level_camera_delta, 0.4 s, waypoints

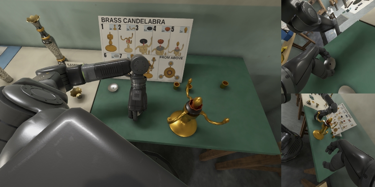R 408 387 61, 0 100 0, -68 0 74, 34, tips 14 23 124, 24 71 125, 7 71 125, -10 40 66, -21 39 59. L -39 582 265, 0 100 0, 10 0 100, 45, tips 16 -16 125, 24 -75 125, 6 -76 125, -10 -41 57, -22 -41 52. Base. Head 35 57. Camera 610, -2 85 52, 100 2 0

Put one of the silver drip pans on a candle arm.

R500500500500500500499t500500500i499500500m500500500r500500500l500500500 L534420472500500500485t502467491i498519496m501517495r500500500l500500500 B500500500
